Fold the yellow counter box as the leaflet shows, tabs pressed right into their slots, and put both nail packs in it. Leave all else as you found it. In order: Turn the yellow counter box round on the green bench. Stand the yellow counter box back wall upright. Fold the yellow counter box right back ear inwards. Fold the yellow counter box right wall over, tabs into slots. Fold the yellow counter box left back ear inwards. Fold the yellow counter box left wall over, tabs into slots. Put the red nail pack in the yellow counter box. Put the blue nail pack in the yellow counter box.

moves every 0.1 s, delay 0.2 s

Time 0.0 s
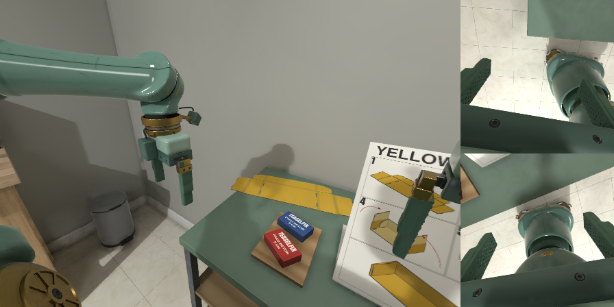C523 R558547276500600500570500429110e592503212 L469557333500600501570501429110e404501301 E546522

hold
E510507
E535524
E569545
E597564
E609572
E600566
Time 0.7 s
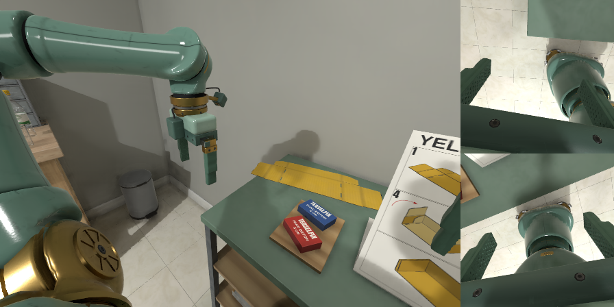C533 R569542258500600500547500412110e583499187 L500553338501600501547501412110e429497326 E562533

E572548
hold
hold
hold
hold
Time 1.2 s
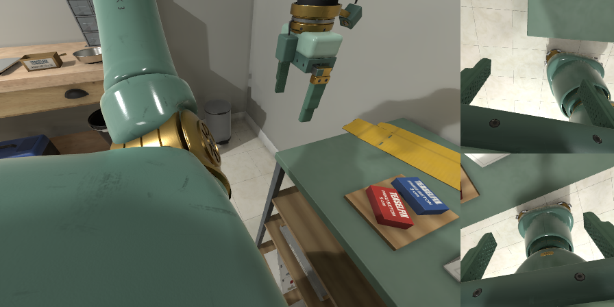C545 R575538237500600500518500402110e567494165 L534548334501600501518501402110e462492345 E580545

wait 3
R499497500 L499498500
R498492500e497493500 L498493500e498487493
R498486499500500499500e494486500 L498486499500500499500e497476490
R497481498e491480500 L498480499e497470491
R498477499e489477500 L498476500e498469492
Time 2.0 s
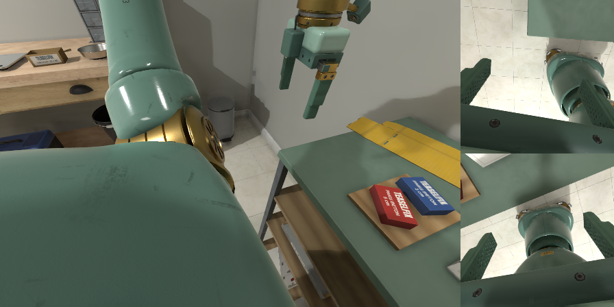C545 R576537237500600500517500402110e566493165 L535548334501600501517501401110e462489343 E580545

R499472500e488475502 L499473500e498469492
R499473500e489475502 L499474500e498471494
R499477500e490477501 L499477499e499472495
R499479500e491478501 L499479500e499474496
R500479500e491479501 L500478500e499475497
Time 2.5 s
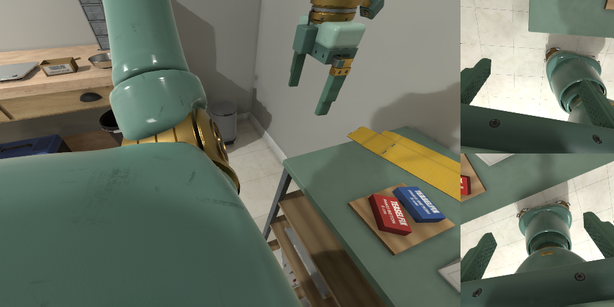C545 R582536238501600500517500402110e567492167 L541547335501600501517500401110e468484340 E580545

R500478500e492478501 L500478500e500475498
R500478500e492478501 L500478500e500475498
R500478500e492478501 L500478500e500476498
R500478500e492479501 L500478499e499477498
R500479500e492479501 L500479500e499477498
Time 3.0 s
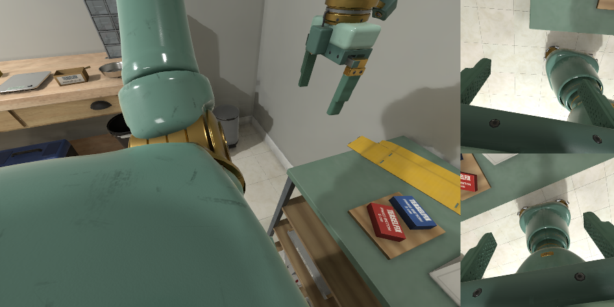C545 R588536239501600500517499401110e569493169 L548547337501600501517500401110e475484340 E580545

R500480500e493480501 L500480500e500478498
R500481500e494481501 L500481500e500479499
R500481500e494480501 L500481500e500479499
R500480500e494480501 L500480500e500478499
R500480500e494480502 L500479500e501477499
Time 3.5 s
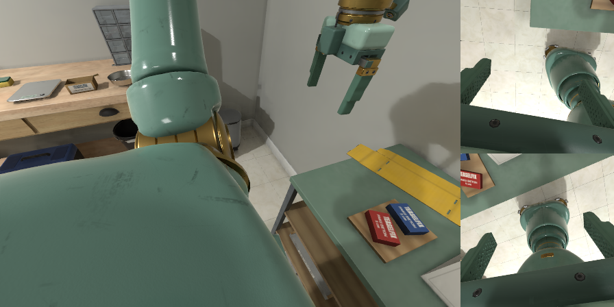C545 R593537240501600500517499402110e569492171 L552548337501600501517500401110e480482340 E580545

R501482500e495480502 L500482500e502478500
R501487500e496483501 L501487500500500500500e503481501
R501493500500500501500e498490500 L501493500e502489501
Le501497500
hold
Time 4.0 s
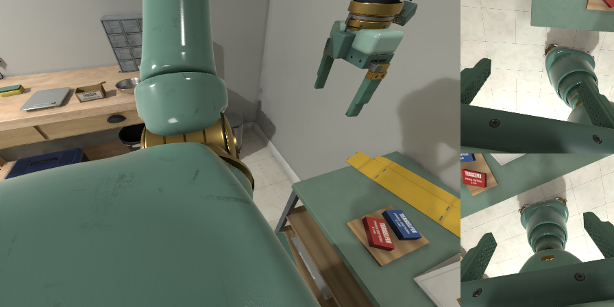C545 R598540241500600500517499402110e572495173 L558550338501600501517501401110e486484341 E580545

hold
L499498499500500500500
hold
B500501499
B499503498
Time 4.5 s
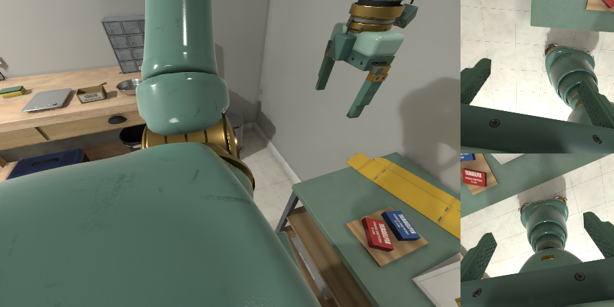C545 R598540241500600499517499402110e572495173 L558550338501600501517501401110e486483340 E580545

B499507495
B498512492
B497516488
B497520485
B497524483
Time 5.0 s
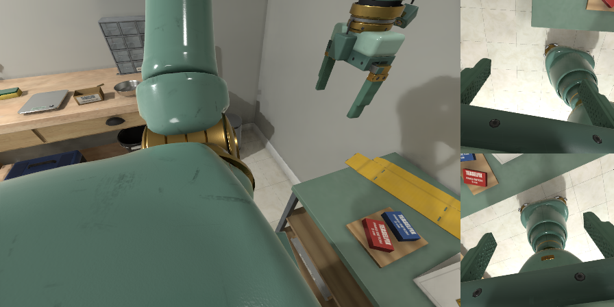C545 R598540241500600500517500402110e572495173 L558550338501600501517501401110e486483340 E580545

B496528481
B495531478
B495534475
B495538473
R500500500 B494541471
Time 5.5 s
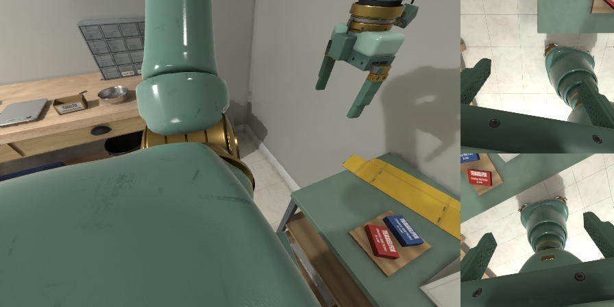C545 R598539241500600500517500402110e572495174 L558550338501600501517501401110e486483340 E580545

B494543469
B494545467
B493547466
B493549465
B493551464
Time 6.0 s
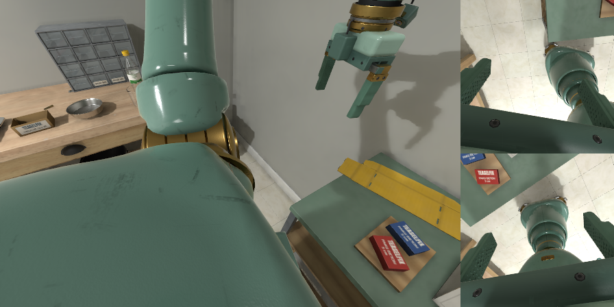C545 R598540241500600500517500402110e570495175 L558550338501600501517501401110e486483343 E580545

B493552463
B493552463
B493552463
B493552463
B493551463
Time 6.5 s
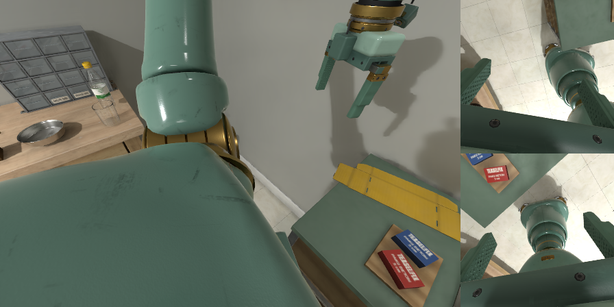C545 R598540241500600500517500402110e572495173 L558550338501600501517501401110e486483340 E580545

B493550463
B493550464
B494548466
B494546467
B494544469
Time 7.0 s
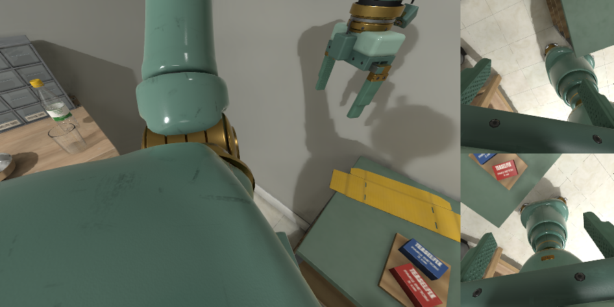C545 R598540241500600499517499402110e572495173 L558550338501600501517501401110e486483340 E580545

B494541470
B494538472
B495536475
B495533477
B496529479
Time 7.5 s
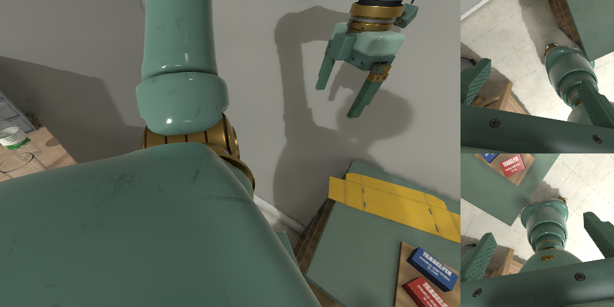C545 R598540241500600500517499402110e572495173 L558550338501600501517501401110e486483340 E580545

B496525482
B497521485
B497517488
B498513491
B499509494
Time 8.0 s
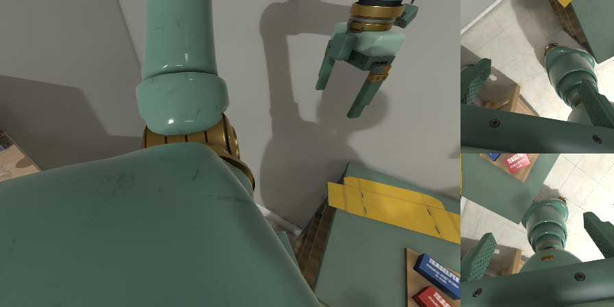C545 R598540241500600499517499402110e572495173 L558550338501600501517500401110e486483340 E580545

B499504497
hold
hold
hold
hold
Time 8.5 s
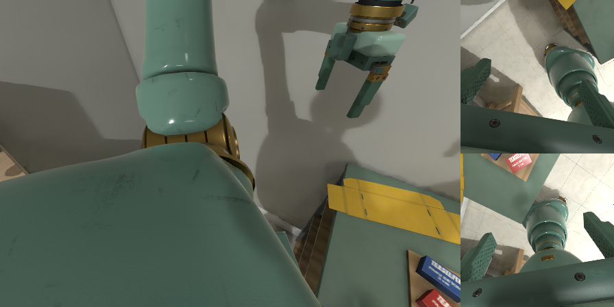C545 R598540241500600499517499402110e572495174 L558550338501600501517501401110e486483341 E580545

E497500
E482500
E454501
E419502
E388504
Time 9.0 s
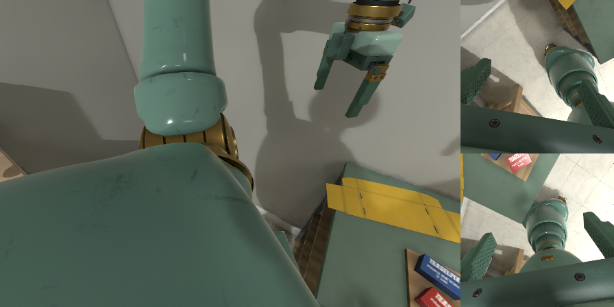C545 R597540247500600500524499403110e575495178 L550550342501600501523501403110e478483339 E576545

E365504
E354505
E356505
E371504
E398503
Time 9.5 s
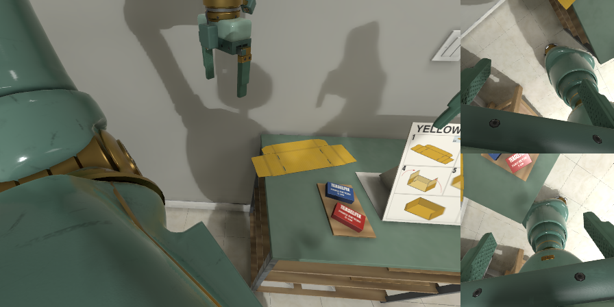C547 R570539299500600500575499433110e591494230 L478550350500600501574501433110e420483308 E542546

E434502
hold
hold
hold
hold
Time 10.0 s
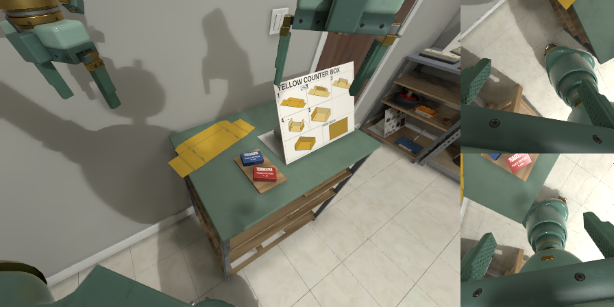C547 R534539322501600500596499472110e582494269 L428549329500600501596501471110e394483266 E516547

hold
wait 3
R498501499500501501500
R495503499500502502500
R492505499500503504500e501502501
R488507499499504506500e501502501
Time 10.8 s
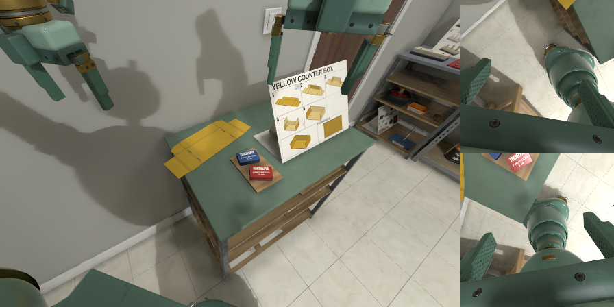C547 R532540323499600500596501471110e582495270 L428549329500600501596501472110e394483265 E516547

R485508499499506508500e502503502
R481510498499507509500e503505503
R477511497498509511500e504506503
R473511496496511513500e504507503
R470511494494514515500e504508504
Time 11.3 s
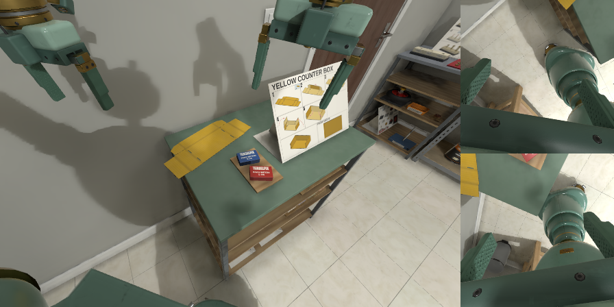C547 R523545322484599499591514460110e583496271 L428549329500600501596501472110e394483265 E516547

R467510492492516517500e506509504
R463507491490519519500e506509504
R461504491487522521500e506510504
R459501491484524522500e506512505
R459498491480527523500e507514506
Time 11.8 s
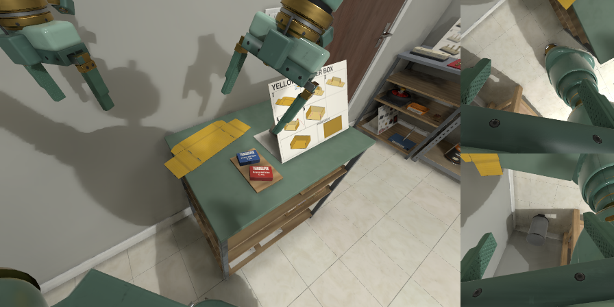C547 R505549318453588493566530431110e585501273 L428549329500600501596501472110e394483265 E516547

R460494492475529523500e508514505
R462490494471531524500e507514505
R465487498466533524500e507515505
R470487503462535524500e508515504
R476488508458535523500e508516504
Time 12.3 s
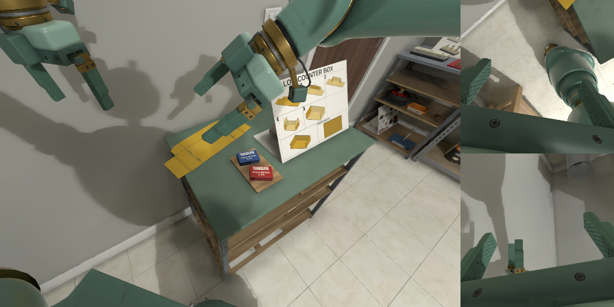C547 R484546315419558494509503400110e588507276 L428549329500600501596501472110e394483265 E516547

R483491513454536523500e508517504
R490495518451537523500
R497503521448537522500
R504513523447537521500
R512522523446537520500
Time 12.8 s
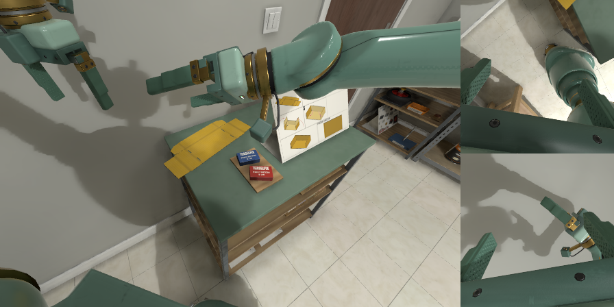C547 R475543322406525521467423446110e591515278 L428549329500600501596501472110e394483265 E516547

R518531520446538519500e507516502
R524540516447539517500e505516502
R529547511449541515500e505517502
R533553505452541512500
R535552498457540508500
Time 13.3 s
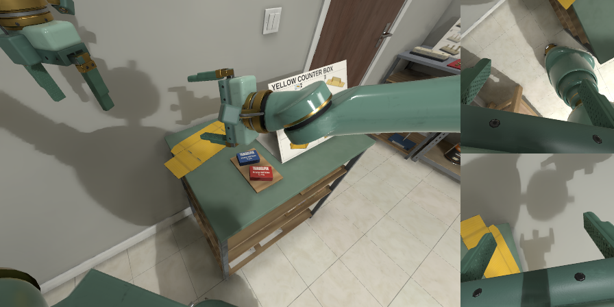C547 R487564333428538558505419559110e595525279 L428549329500600501596501472110e394483265 E516547

R535549492461538504500e500515503
R534544487466535500500e498517504
R531538483470530496500e497515504
R527531480473524493500e495514504
R522523478475519491500e493514505
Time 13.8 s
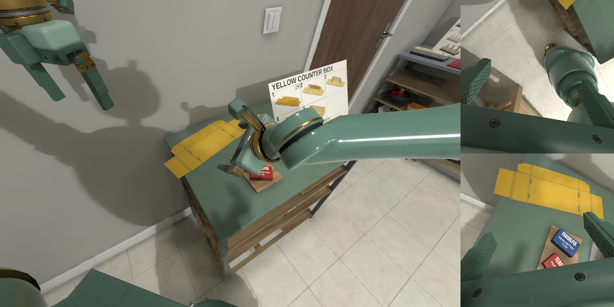C547 R503585328462572558551464578110e595534280 L428549329500600501596501472110e394483265 E516547

R519517476477514491500e494514504
R515512476479509491500e493513504
R512508476481506492500e494512503
R510505476482504492500e494512503
R509502478483502493500e494511503
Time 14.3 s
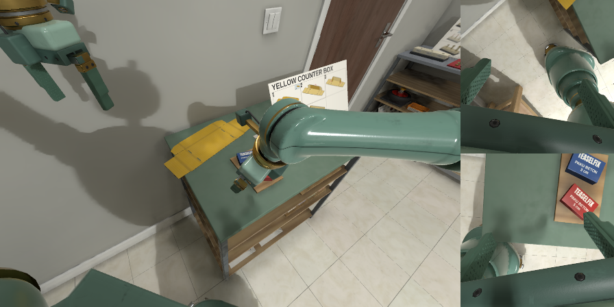C547 R513594316485594531565486574110e592541282 L428549329500600501596501472110e394483265 E516547

R507500480485500494500e493509503
R506499482487498496500e495508502
R505497484489498497500e496507501
R504497487491498497500e496506501
R503497490493498498500e496505501
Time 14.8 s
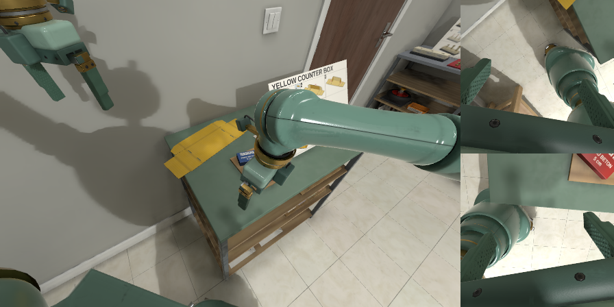C547 R517594305494600504564501577110e590547283 L428549329500600501596501472110e394483265 E516547

R502498492494498498500e497504501
R501499494496499499500e498503501
R500499497498499499500
hold
R500499499500500500500
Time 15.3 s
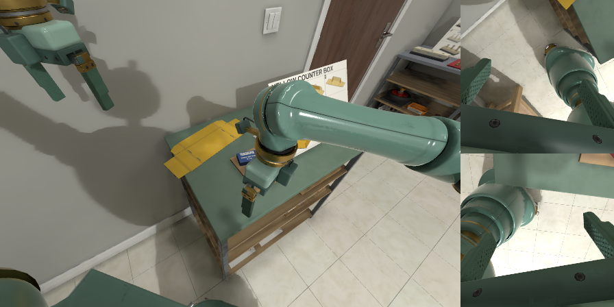C547 R518594302497600496562505578110e589548283 L428549329500600501596501472110e394483265 E516547

hold
hold
R497503505 L493509497e485513502
R494507511 L485519496500501500500e472526502
R491511513 L479525496e472528500
